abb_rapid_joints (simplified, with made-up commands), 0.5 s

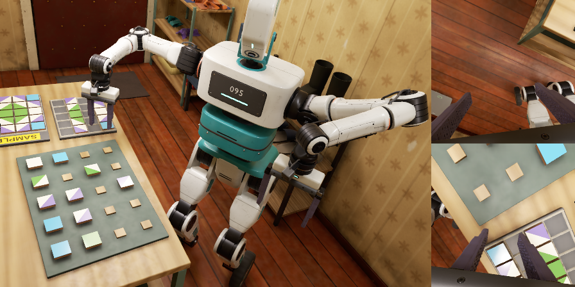R joints 113 111 -115 124 -99 92 -5, 261 -480 71, 0 -1 -100, 34 -94 1, 60. L joints -23 127 29 118 -60 76 -139, 374 303 215, 0 0 -100, 0 -100 0, 128. Torso joints 323. Base. Camera 1168 379 971, -74 -30 -60, -49 86 17
T_ROB_R: MoveAbsJ [112.7,110.9,-114.7,124.4,-98.9,92.0,-5.0], v10, fine, tool0;
T_ROB_R: g_MoveTo 59.9;
T_ROB_L: MoveAbsJ [-23.3,126.7,29.4,118.5,-59.6,75.7,-138.6], v10, fine, tool0;
T_ROB_L: g_MoveTo 128.0;
Set_torso [323.1];
Set_base [0.0,0.0,0.0];

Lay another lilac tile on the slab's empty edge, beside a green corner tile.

T_ROB_R: MoveAbsJ [112.8,86.0,-121.6,125.4,-94.1,82.0,40.3], v300, fine, tool0;
